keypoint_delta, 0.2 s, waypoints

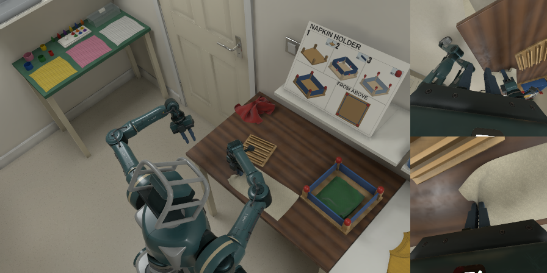R -53 1596 1006, 3 100 -3, 71 -5 -70, 4. L -284 1469 1143, 28 91 -31, 96 -25 14, 26. Base. Camera 2369, -11 78 61, 99 14 0

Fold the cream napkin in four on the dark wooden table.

R503490498496501500503500494 L500501500 B501500500
